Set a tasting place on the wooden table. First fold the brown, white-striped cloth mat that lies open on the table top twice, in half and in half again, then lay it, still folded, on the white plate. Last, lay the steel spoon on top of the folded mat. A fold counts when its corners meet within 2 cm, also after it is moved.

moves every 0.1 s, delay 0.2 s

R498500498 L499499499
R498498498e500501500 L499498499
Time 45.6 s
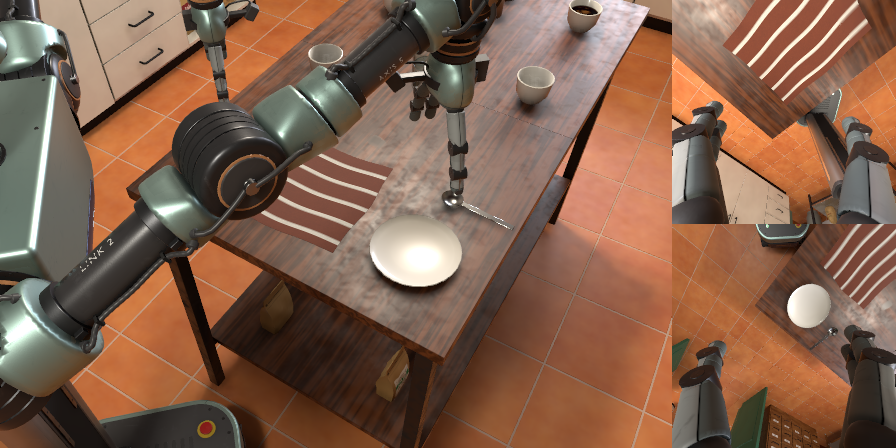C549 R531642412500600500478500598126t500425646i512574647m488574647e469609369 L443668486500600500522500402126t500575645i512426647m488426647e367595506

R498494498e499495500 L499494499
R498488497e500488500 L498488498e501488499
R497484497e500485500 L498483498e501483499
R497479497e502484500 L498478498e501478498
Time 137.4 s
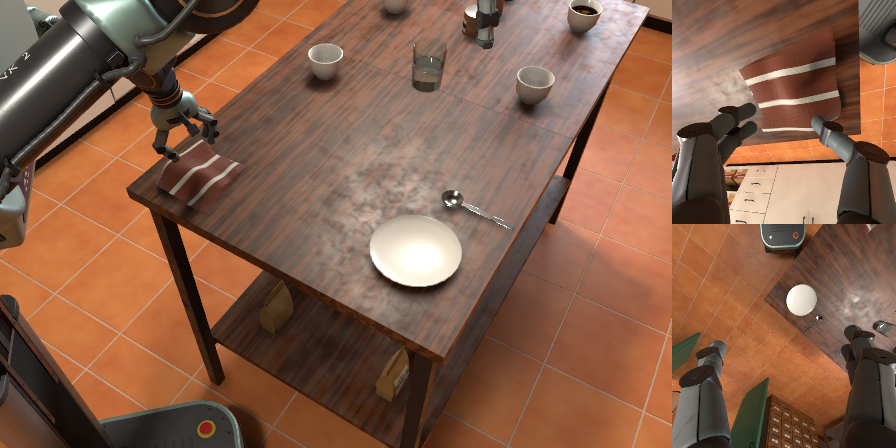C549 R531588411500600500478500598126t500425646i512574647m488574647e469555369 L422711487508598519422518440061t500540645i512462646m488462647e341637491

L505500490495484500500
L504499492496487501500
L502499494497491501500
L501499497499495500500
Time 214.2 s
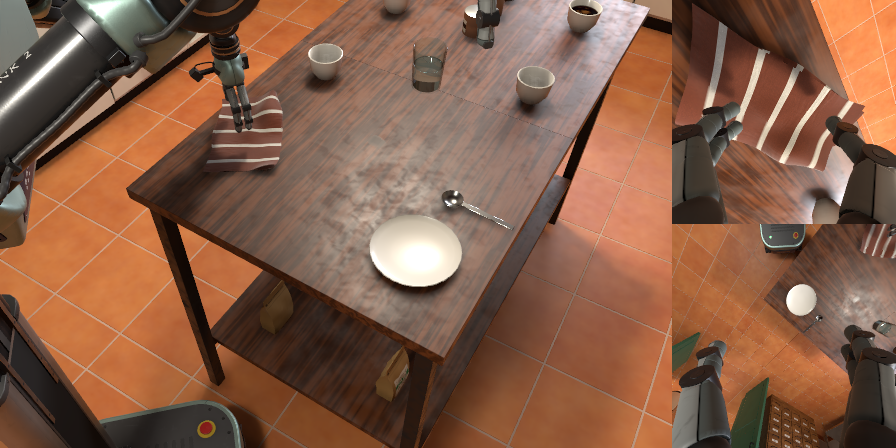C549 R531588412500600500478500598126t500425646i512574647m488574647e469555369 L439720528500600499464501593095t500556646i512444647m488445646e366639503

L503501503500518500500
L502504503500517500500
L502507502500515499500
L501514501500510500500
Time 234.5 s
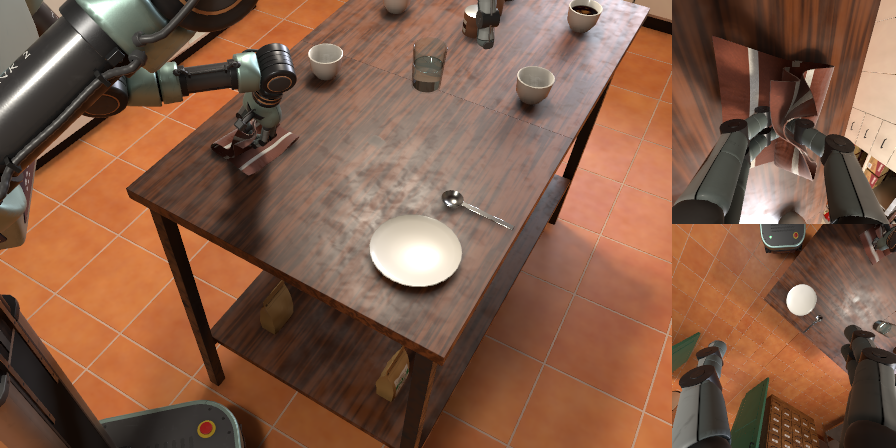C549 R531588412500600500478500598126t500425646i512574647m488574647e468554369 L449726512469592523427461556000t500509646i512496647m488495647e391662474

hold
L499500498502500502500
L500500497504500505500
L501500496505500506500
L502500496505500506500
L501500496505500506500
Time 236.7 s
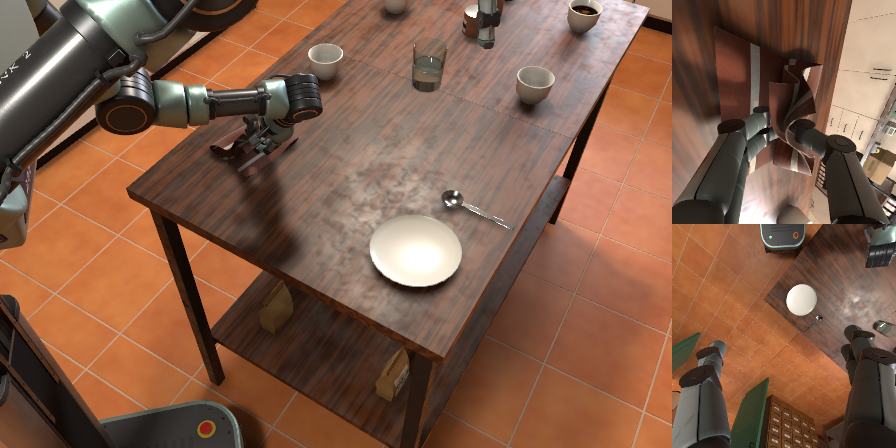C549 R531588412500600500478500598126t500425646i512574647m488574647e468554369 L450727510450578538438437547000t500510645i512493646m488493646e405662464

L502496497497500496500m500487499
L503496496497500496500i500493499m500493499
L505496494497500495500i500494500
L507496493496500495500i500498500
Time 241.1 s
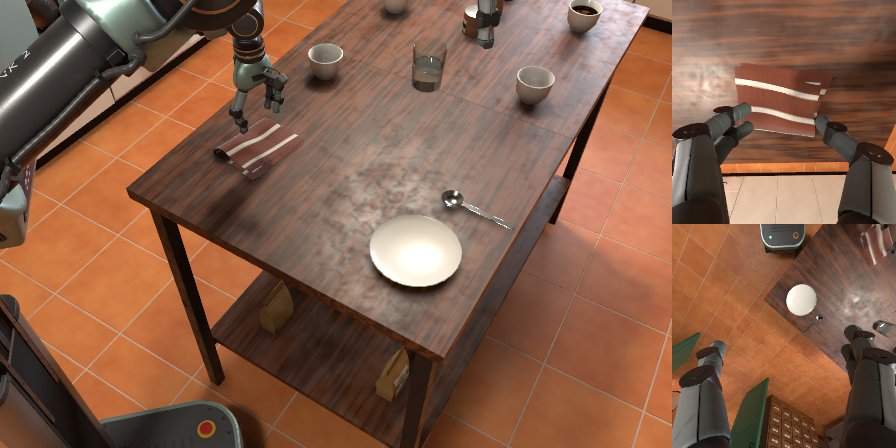C549 R531588412500600500478500598126t500425646i512574647m488574647e468554369 L454709508500600500441500420070t500544645i512456647m488457647e375650494

L499499498t500504500i500496500m500496500
L502502497500502500500t500513500i500488500m500487500
L504506495500504500500t500516500i500485500m500484500
L506508494500505500500
L506508494500505500500
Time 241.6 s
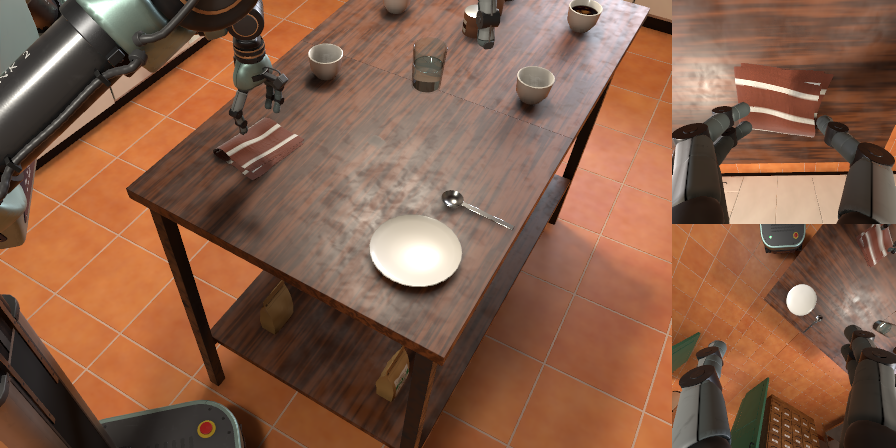C549 R531588412500600500478500598126t500425646i512574647m488574647e468554369 L454709508500600500440500420078t500548645i512453647m488453647e376650494

L506508494500505500500t500502500
L505508494500504500500
L506508495500505500500
L506507494500505500500
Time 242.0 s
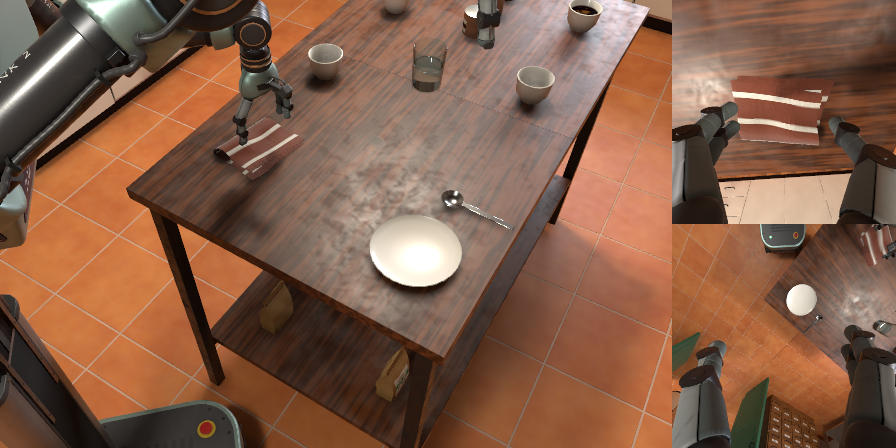C549 R531588412500600500478500598126t500425646i512574647m488574647e468554369 L457713506499600499434499425101t500560645i512442647m488441647e379654489

L506508494500505500500
L506508494500505500500
L506508494500505500500
L506508494500505500500
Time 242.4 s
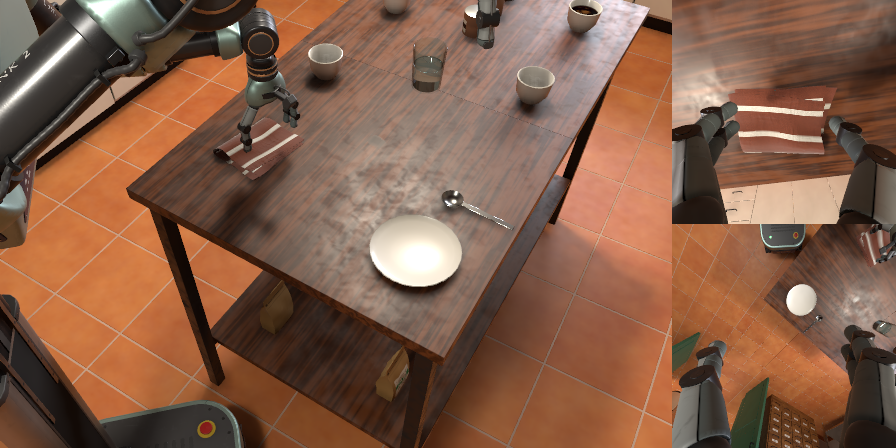C549 R531588412500600500478500598126t500425646i512574647m488574647e468554369 L460717504499600499429499429102t500560645i512441647m488441647e383657485

L506509494500504500500
L505509495501504500500
L504510496501504500500
L502510497500503500500
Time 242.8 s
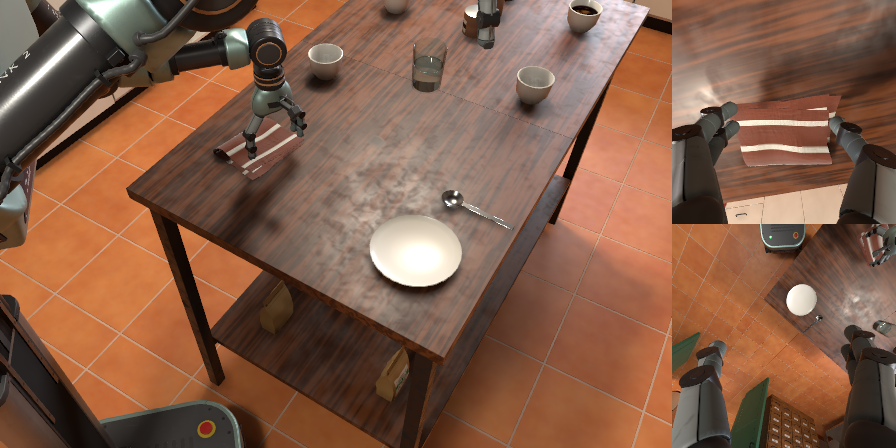C549 R531588412500600500478500598126t500425646i512574647m488574647e468554369 L463721502499600499425498434102t500560645i512441647m488441647e387659481

L502510497
L501510498
L500510499
L499510499
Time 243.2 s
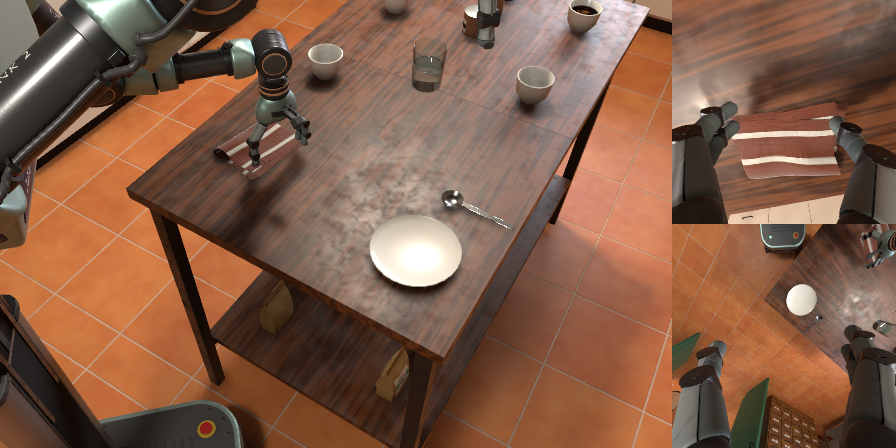C549 R531588412500600500478500598126t500425646i512574647m488574647e468554369 L464726501499600499422498438102t500560645i512441647m488441647e389660478

L499509498
L499508498
L499504499
L498502499
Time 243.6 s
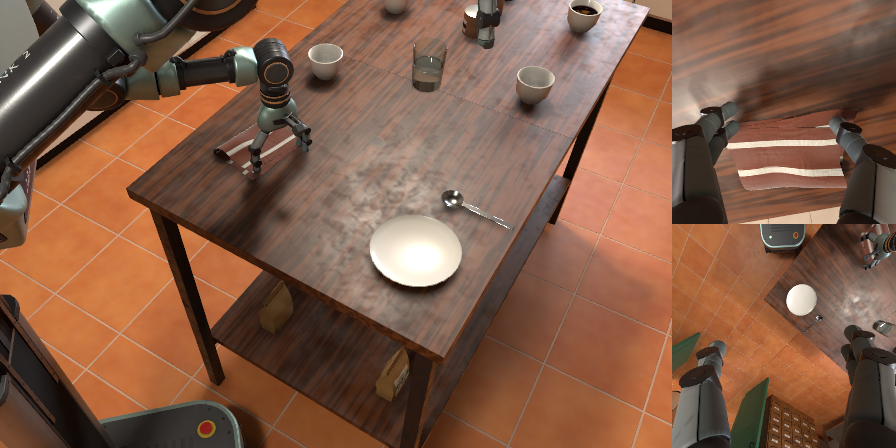C549 R531588412500600500478500598126t500425646i512574647m488574647e468554369 L465731501499600499422498438102t500560645i512441647m488441647e390661477

hold
L499502499500500500500
hold
L498502499t500503500i500496500m500497500
Lt500506500i500492500m500493500
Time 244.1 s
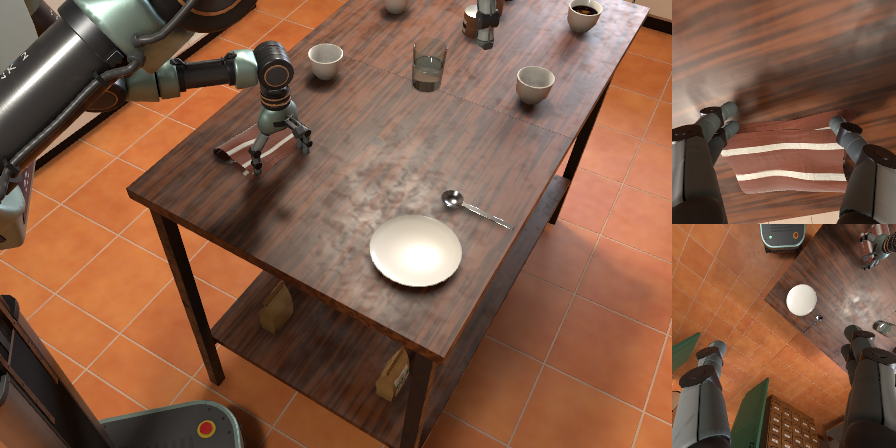C549 R531588411500600500478500598126t500425646i512574647m488574647e468554369 L465731501499600499422499438103t500561645i512441647m488441646e391661476

L497502498t500507500i500491500m500492500
L496502497t500507500i500493499m500492500
L495501497t500505500i500499500m500496500
L495501497m500499500
L495501498i500502500m500501500
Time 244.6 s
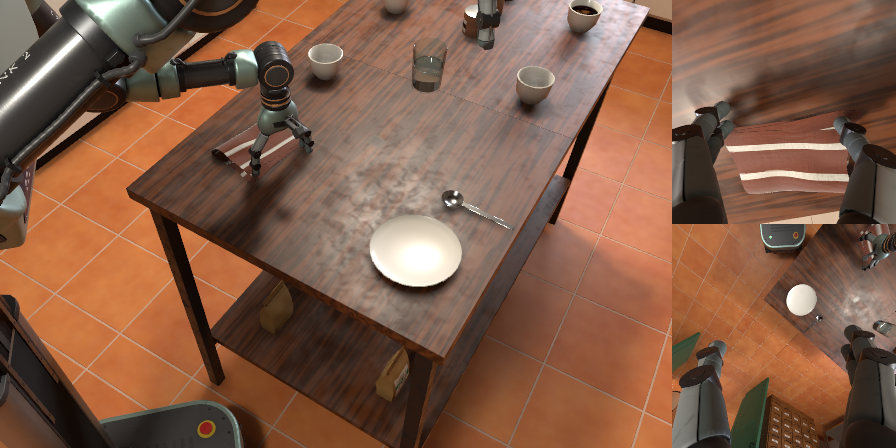C549 R531588412500600500478500598126t500425646i512574647m488574647e468554369 L465732501499600499422498438118t500567645i512432646m488432646e390661476

L496501498i500502500m500502500
Lt500495501i500503501m500502501
Lt500491502i500505502m500505502
Lt500488502i500507502m500507502
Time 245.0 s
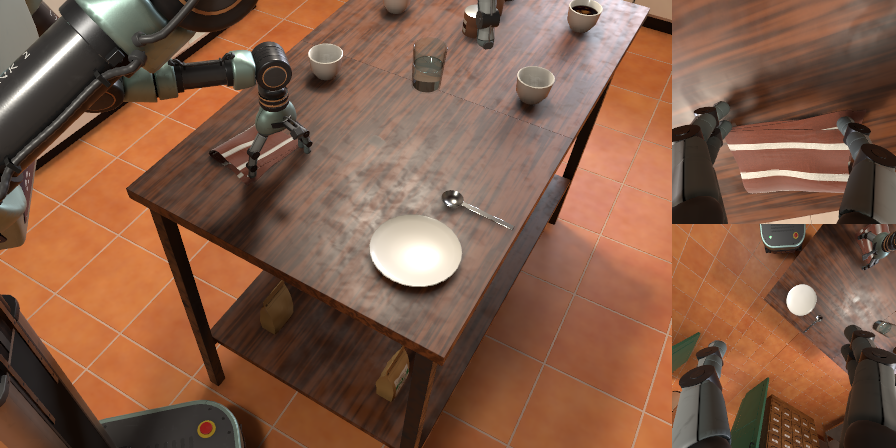C549 R531588411500600500478500598126t500425646i512574647m488574647e468554369 L464732500499600499422498438119t500569645i512433646m488432646e389661476

Lt500488502
hold
hold
Lt500496501
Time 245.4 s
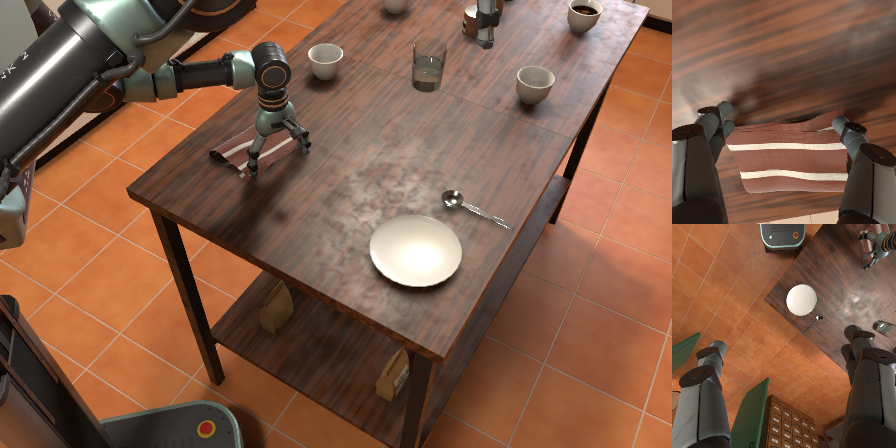C549 R531588411500600500478500598126t500425646i512574647m488574647e468554369 L464731500499600499422499438109t500563646i512437647m488436648e389661476

Lm500502500
L498498500t500499500i500501500m500501500
L497489500t500500499
L496482501i500499499m500499499
L493478501t500507499i500496499m500497499
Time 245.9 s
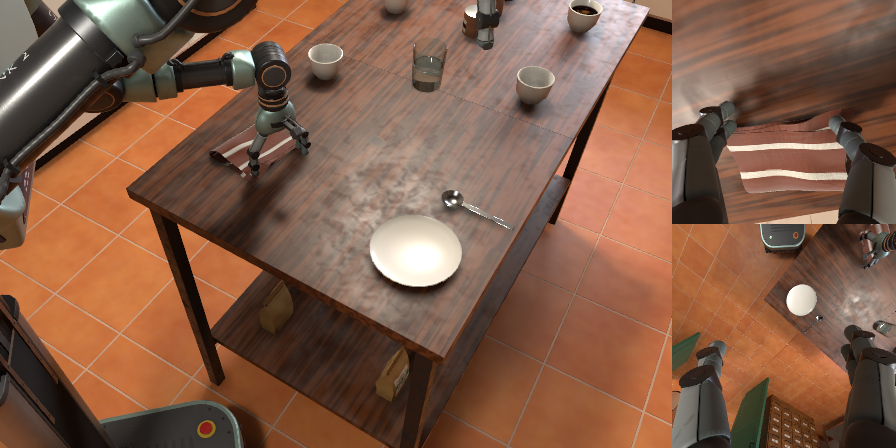C549 R531588411500600500478500598126t500425646i512574647m488574647e468554369 L463731500499600499422498438105t500560647i512439648m488438648e389661476

L493483500
L496491499t500505500
hold
hold
